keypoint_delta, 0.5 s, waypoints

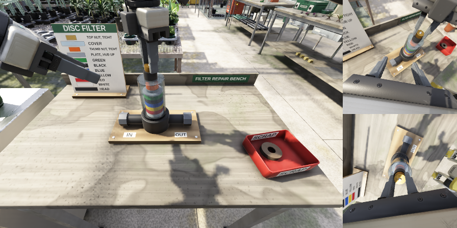R -53 157 345, 0 100 0, 55 0 -83, 27. L -188 145 289, 49 71 50, 71 0 -70, 65. Base. Head 0 43. Camera 391, 0 69 73, 100 0 0

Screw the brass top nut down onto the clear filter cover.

R500500499510500495489500506 L500499500501501500501501500 B500500500
